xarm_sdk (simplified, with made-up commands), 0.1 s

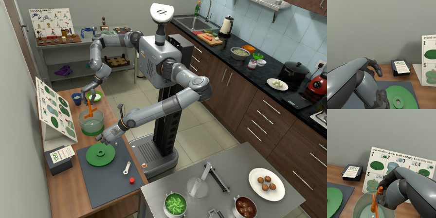R 513 -4 1026, 14 40 -91, 97 -25 4, 8, tips 16 34 124, 25 60 125, 6 56 125, -13 52 121. L 516 303 1026, 18 -45 -88, -93 -36 0, 21, tips 17 -20 107, 26 -72 109, 6 -44 75, -13 -40 66. Base. Camera 697 1022 1892, -45 -60 -66, -86 50 12
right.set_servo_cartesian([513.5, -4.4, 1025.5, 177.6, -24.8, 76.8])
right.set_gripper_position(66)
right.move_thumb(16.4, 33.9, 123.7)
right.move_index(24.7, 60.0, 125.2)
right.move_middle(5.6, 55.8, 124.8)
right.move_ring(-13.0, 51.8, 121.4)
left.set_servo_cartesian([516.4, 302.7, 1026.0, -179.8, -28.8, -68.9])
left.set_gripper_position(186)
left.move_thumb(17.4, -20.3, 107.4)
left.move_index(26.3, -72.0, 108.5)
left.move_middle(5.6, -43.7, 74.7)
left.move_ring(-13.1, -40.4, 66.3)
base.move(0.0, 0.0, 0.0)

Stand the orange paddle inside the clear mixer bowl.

right.set_servo_cartesian([512.8, -5.0, 998.3, 177.6, -24.3, 76.6])
right.set_gripper_position(0)
right.move_thumb(18.9, 47.1, 119.6)
right.move_index(23.7, 50.1, 122.0)
right.move_middle(5.6, 51.2, 122.6)
right.move_ring(-13.0, 52.2, 121.4)
left.set_servo_cartesian([515.7, 302.2, 1026.2, -179.9, -28.8, -68.9])
left.move_thumb(17.2, -20.9, 107.9)
left.move_index(25.8, -72.1, 108.5)
left.move_middle(5.6, -43.7, 74.8)
left.move_ring(-13.4, -40.7, 66.1)
